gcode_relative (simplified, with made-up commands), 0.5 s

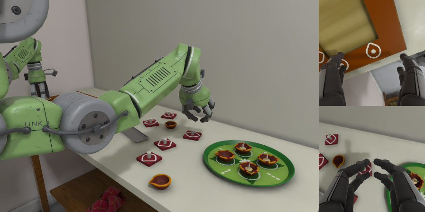R 626 -245 95, 61 7 -79, 12 -99 0, 8, tips 18 -12 147, 18 12 147, -18 12 147, -18 -12 147. L 482 509 67, 4 1 -100, -58 -81 -3, 126, tips 18 74 147, 18 -74 147, -18 -74 147, -18 74 147. Base. Camera -45 -538 360, 78 54 -31, 56 -83 -1

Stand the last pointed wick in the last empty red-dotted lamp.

T1 G91 G1 X-13.3 Y112.6 Z-0.3 A0.0 B0.2 C8.3 S7.9
T2 G91 G1 X-0.1 Y0.3 Z-0.1
